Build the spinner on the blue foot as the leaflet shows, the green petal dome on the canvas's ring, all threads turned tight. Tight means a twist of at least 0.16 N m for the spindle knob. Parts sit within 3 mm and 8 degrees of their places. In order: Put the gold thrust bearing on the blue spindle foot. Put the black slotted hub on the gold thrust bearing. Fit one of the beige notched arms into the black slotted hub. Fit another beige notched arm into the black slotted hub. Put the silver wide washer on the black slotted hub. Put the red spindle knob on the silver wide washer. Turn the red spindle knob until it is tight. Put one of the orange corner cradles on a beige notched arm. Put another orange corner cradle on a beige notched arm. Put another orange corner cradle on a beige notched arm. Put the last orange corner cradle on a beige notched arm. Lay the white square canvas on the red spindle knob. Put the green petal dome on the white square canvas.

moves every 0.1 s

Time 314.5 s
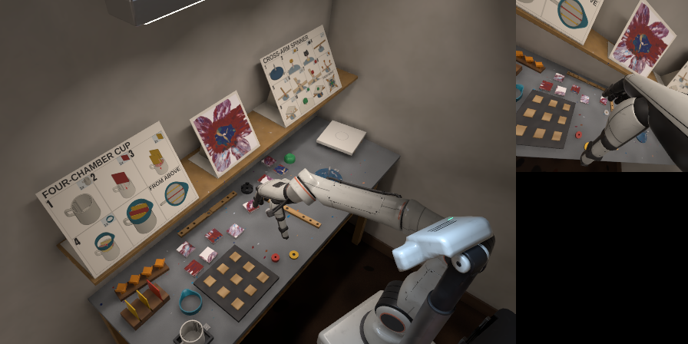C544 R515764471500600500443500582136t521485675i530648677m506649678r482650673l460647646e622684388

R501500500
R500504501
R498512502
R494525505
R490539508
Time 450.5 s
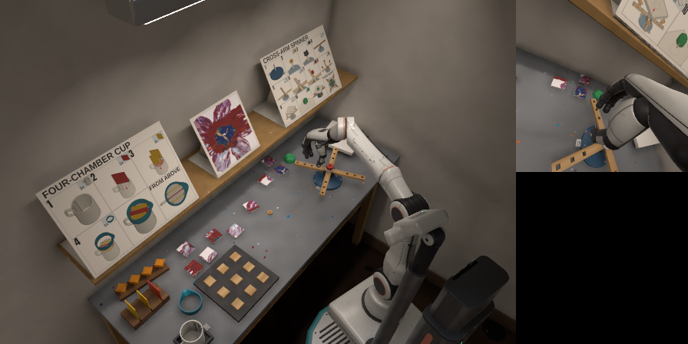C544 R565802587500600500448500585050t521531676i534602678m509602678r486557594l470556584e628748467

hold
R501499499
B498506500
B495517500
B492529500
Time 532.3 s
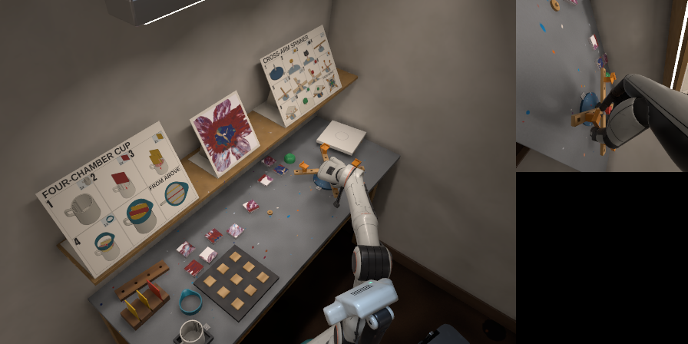C544 R589817568541579546424502565026t521533677i521600678m509561604r486558592l470556583e588749418

R503463504502504506500l500499502
R505456508501507508500r500499501
R505463511498509508500
R506470517495511507500l501500500
R509470523493512507500
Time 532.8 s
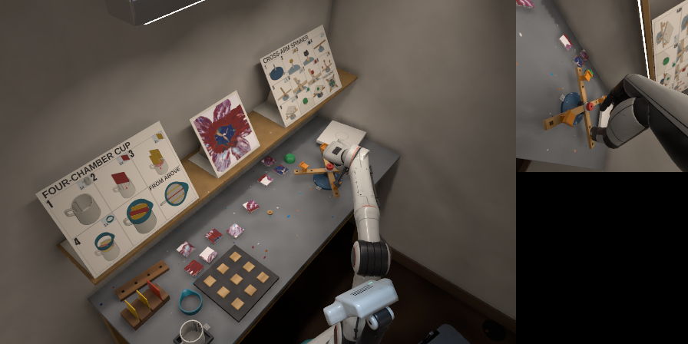C544 R591798574536586537435495576026t521533677i521600678m509562605r486557594l470555585e588750423

R508474520493511506500
R505486510497506503500
hold
hold
hold
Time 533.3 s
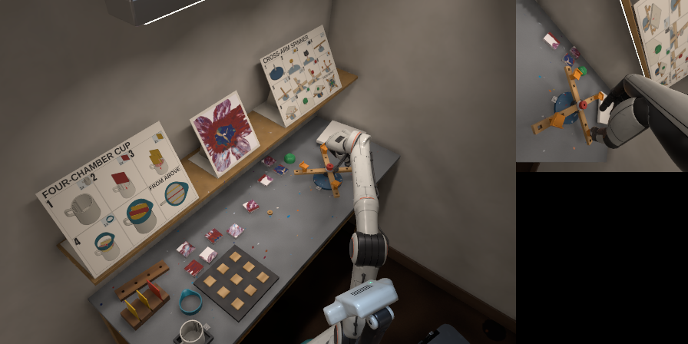C544 R593793578535589530441496581026t521534677i521600678m509562605r486557594l470555585e589753433

R500498499
R500491499e500492499
R500482499e500483500
R500476499e500478500
R500475499e500479501
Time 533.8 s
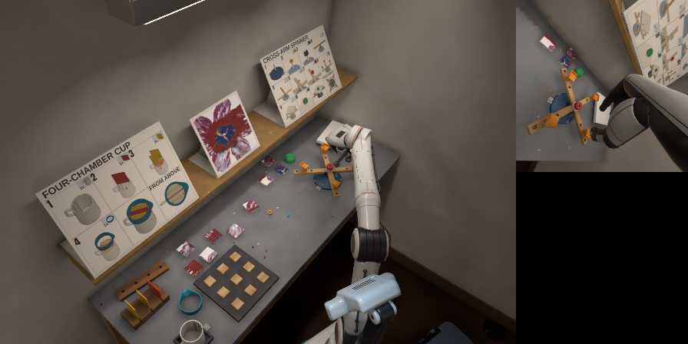C544 R593785578535589530441496581026t521534677i521600678m509562605r486557594l470555585e589747433

R500477499e500480501
R500481498e500479499
R500489498e500484499
R500496499
hold
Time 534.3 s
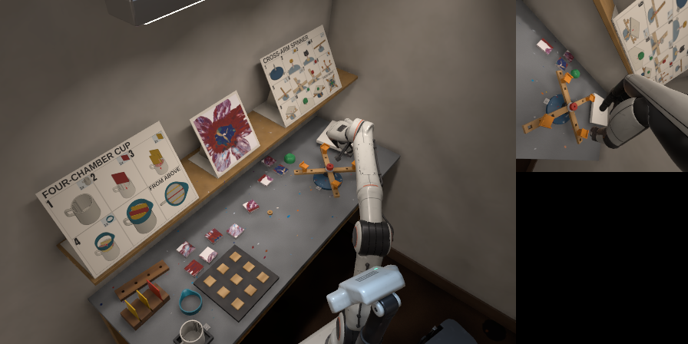C544 R593779578535589530441496581026t521534677i521600678m509562605r486557594l470555585e589739433

hold
hold
hold
B500496500
B501487500
B502474500
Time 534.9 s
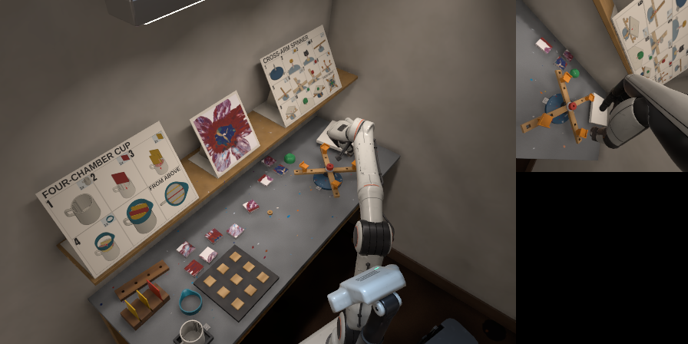C544 R594779579535589530441496581026t521534677i521600678m509562605r486557594l470555585e591739434

B504461500
B505451500
B505443500
B505439500
B505438499
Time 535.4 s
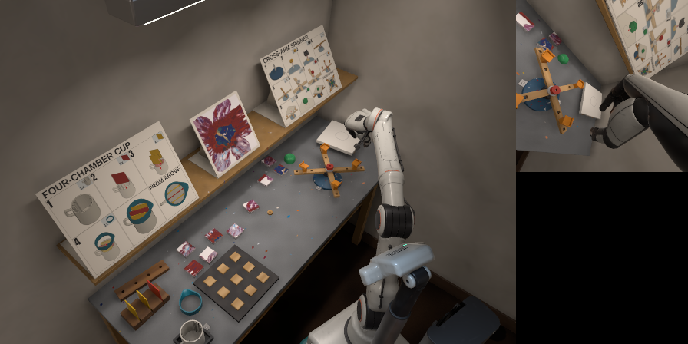C544 R616779597535589530441496581026t521534677i521600678m509562605r486557594l470555585e612739452

B505441499
B504445500
B504453500
B503464500
B502475500
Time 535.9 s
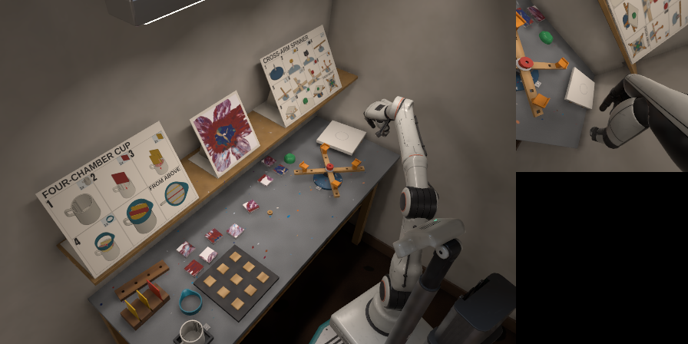C544 R637779613535589530441496581026t521534677i521600678m509562605r486557594l470555585e633739469

R499498498500500500500 B501489500
R499498498
hold
hold
hold
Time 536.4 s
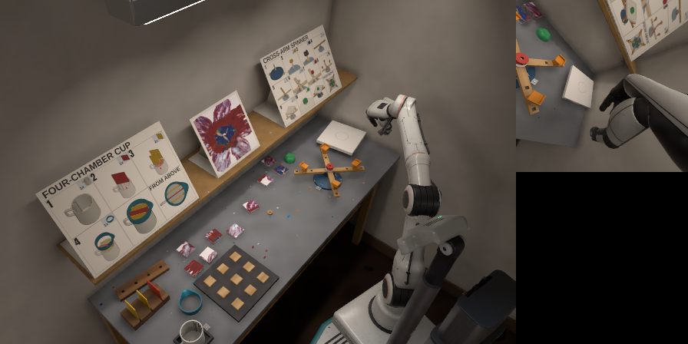C544 R640779616535589530441496581026t521534677i521600678m509562605r486557594l470555585e636739471

R500499499t499509501i503505500m499496499r500497499l501498499
Rt499514498i502509501
Rt500518496i502509501m499496499r500497499l501498499
Rt502518495i503509501m500496499r500497499l501498499
Rt503517495i503508500m500496499r500497499l501498499
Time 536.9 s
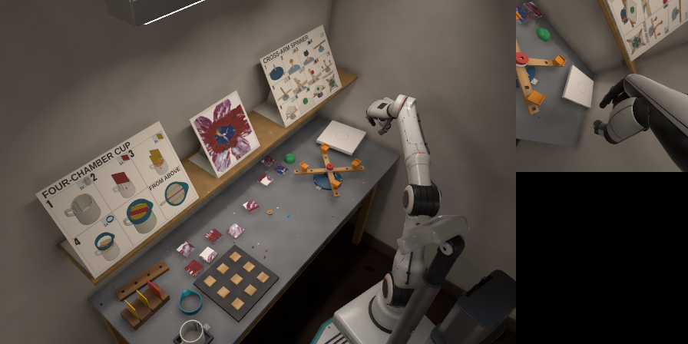C544 R640779616535589530441496581009t522553673i525611679m508556604r486553593l471553584e636739471

Rt502515496i503507500m500496499r500497499l501498500
Rt502513496i503507500m500497500r500497500
Rt502512496i503507500m500498501l502499501
Rt503512496i502506500m500498501r500498501l502499501
Rt503511496i501505499m500498502r500498502l501499502
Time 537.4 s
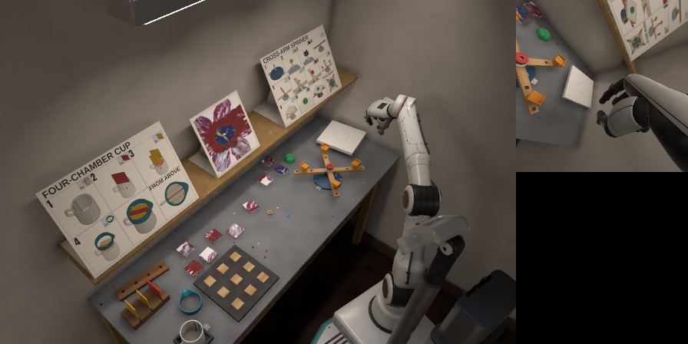C544 R640779616535589530441496581000t525575667i530623679m508552604r487549593l472550584e636739471

Rt502511496i500505499l501499502
Rt501510496i500505499m500498502r500498502
R500499499500501501500r500499501
R500500501499504504500
R501502503497508509500
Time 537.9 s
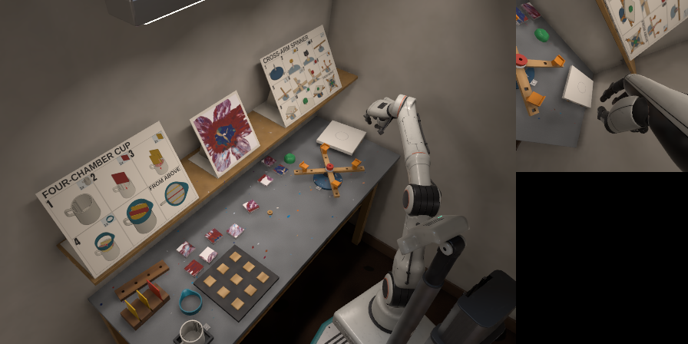C544 R639779616533590528444495582000t528583664i530629678m508551606r487547596l472549586e636739472

R502504506495513514500
R502505508494517517500m500498501
R502506508493518518500t500502498m500499501
R503506507493518519500t500501499
R503506507494518519500t500500499
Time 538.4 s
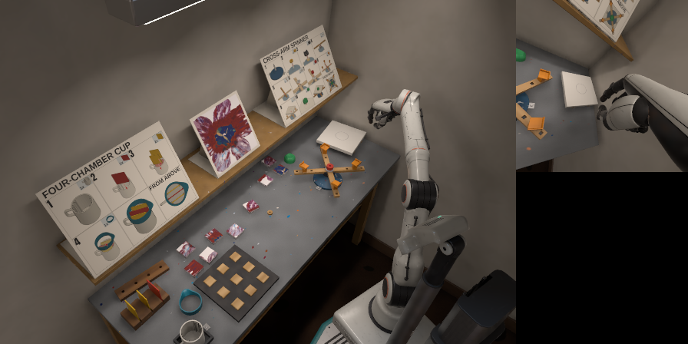C544 R639783619509599510473493596000t528586662i530629678m508549608r487547596l472549586e638744482

R502507507494518518500
R502507507494518518500t500499500
R503507507494518518500
R503507506494517518500t500498501
R503508505494518518500t500498501
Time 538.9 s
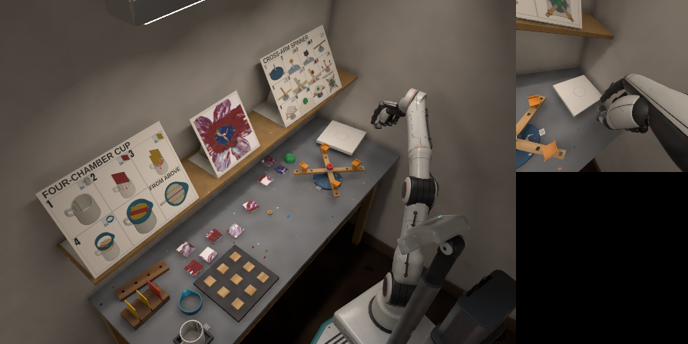C544 R639787623475597500508502600000t529585662i530629678m508549608r487547596l472549586e642750490

R503508505494518519500t500498501
R503508504493517519500t500498501
R503509505493518518500
R502509505494518518500
R501509503494518518500t500499500
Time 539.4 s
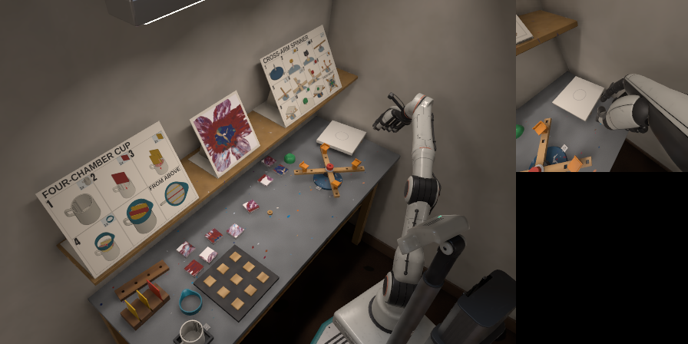C544 R638791626446584501535521591000t529582663i530629678m508549608r487547596l472549586e646753494

R502509503493518517500
R501509504492517516500
R500510505490517515500
R500512505489518515500t500501500
R500512505489519515500t500501499
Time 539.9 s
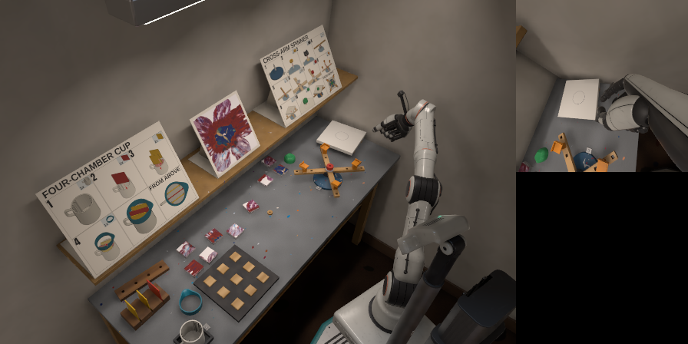C544 R638797630422562513553552567000t529582663i530629678m508549608r487547596l472549586e648755496

R500511505489518514500t500502499
R499511505489518515500
R498511505489519515500t500502499
R498511505489519515500t500501499
R498511504488518515500
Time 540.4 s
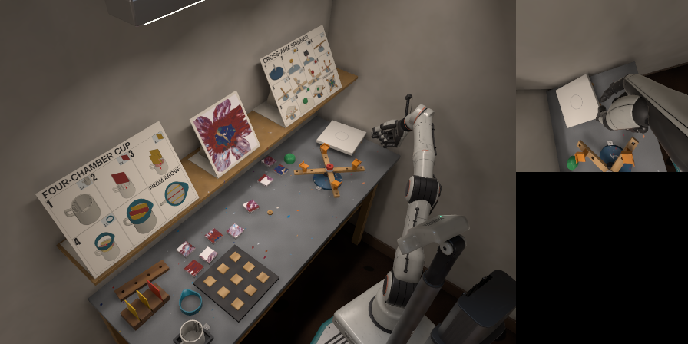C544 R637802634415544530553576537000t529584662i530629678m508549608r487547596l472549586e649758499

R498511504488518515500
R498511505488519516500
R497513506488519516500
R496516508487521517500
R494517510487522518500
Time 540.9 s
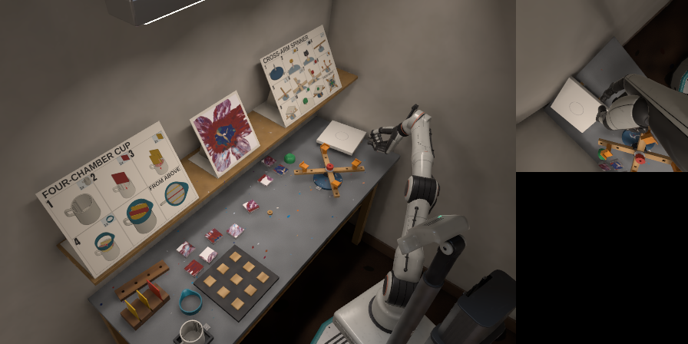C544 R636809639419529552533594499000t529584662i530629678m508549608r487547596l472549586e649761502

R494519512488520517500
R495519512489517514500
R497514509492513510500
R497508505495508507500
R498502501498504503500
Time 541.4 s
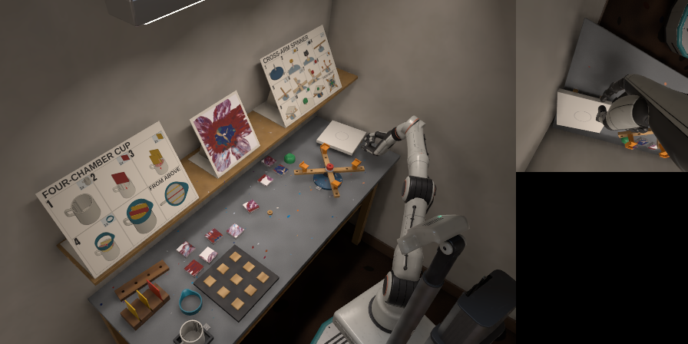C544 R634818647434522572502596473000t529584662i530629678m508549608r487547596l472549586e649766506

R499500500500501501500
hold
hold
R500498498
hold
R500498497
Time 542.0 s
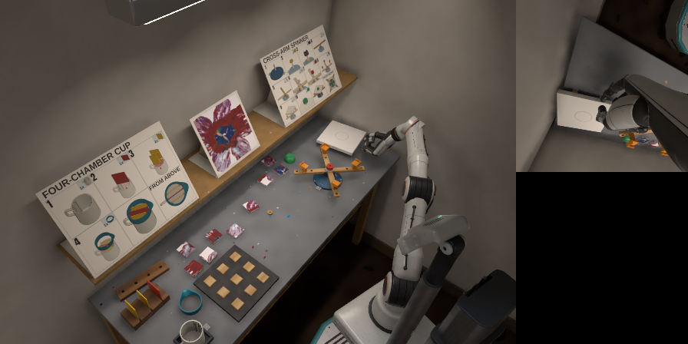C544 R634819647434521572501596473000t529584662i530629678m508549608r487547596l472549586e649766506

R500497497
hold
hold
R499499499
hold
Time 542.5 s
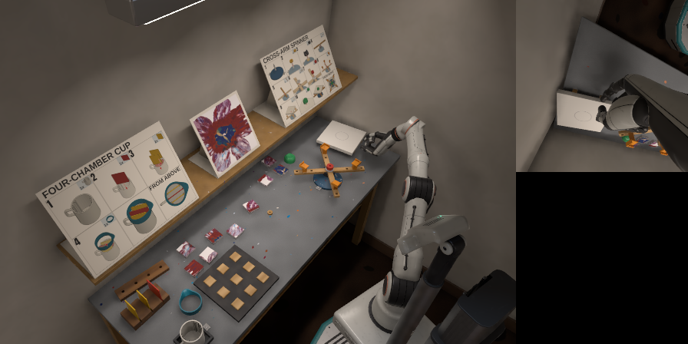C544 R634818647434521572501596473000t529584662i530629678m508549608r487547596l472549586e649765506

R500499501499502501500t499501499
R501500504497505502500
R500505506497505503500
R498512505t500501499
R497516504t500502499
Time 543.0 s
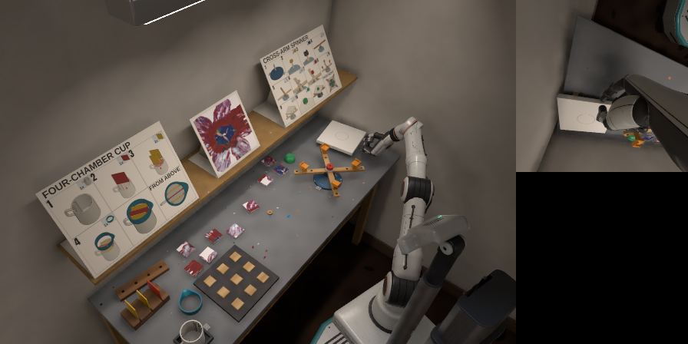C544 R634822650437522575496595469000t528585661i530629678m508549608r487547596l472549586e649768508

R496518504
R497514504
R497509503t500501499
R496503504
R495500507
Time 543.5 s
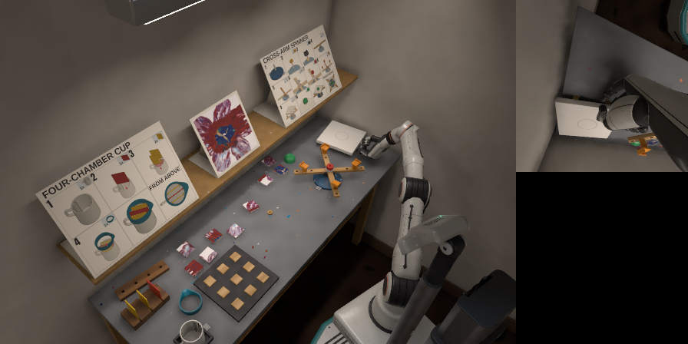C544 R632828653437522575496595469000t528586660i530629678m508549608r487547596l472549586e649772511

R494500508t500501499i500501500
R493500508i500502500
R492500509t500502499i500503499
R492500509i501504499
R494500508
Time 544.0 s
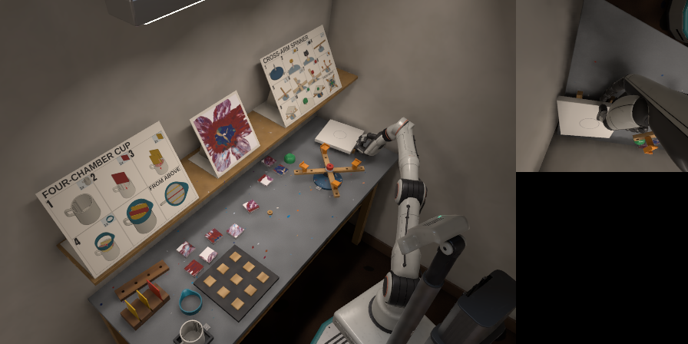C544 R628828658437522575497595469000t528587659i529628678m508549608r487547596l472549586e648778515

R495500507t500501499i502505499
R496501505
hold
Rt500501499i501504500
Ri500502501
Ri499500501
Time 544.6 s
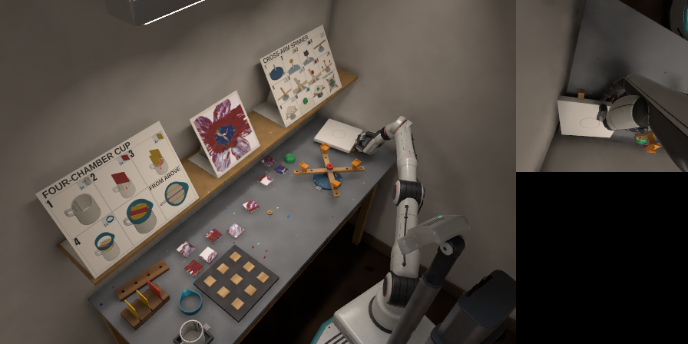C544 R627828660438523575497595469000t529587658i530630678m508549608r487547596l472549586e647782517

R500501499t500502499
R501500497
R502500496i500503499
R502501497t500501499i500505498
R501501498i500505498
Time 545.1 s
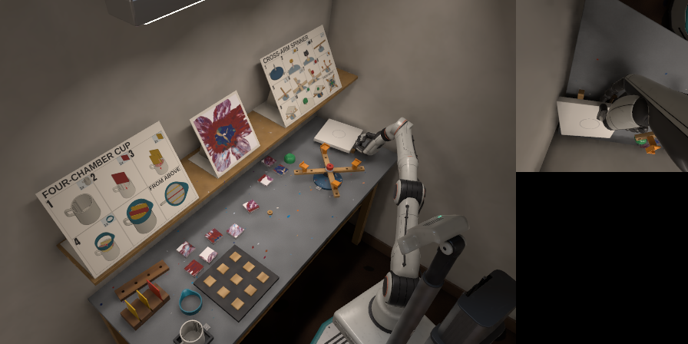C544 R627829659437521575496595469000t529588658i529626678m508549608r487547596l472549586e648780516

R500501499i501506498
R499501501t500501499i502510499
R497502502
R496502504i503509499
R496503505t500502498i503508499
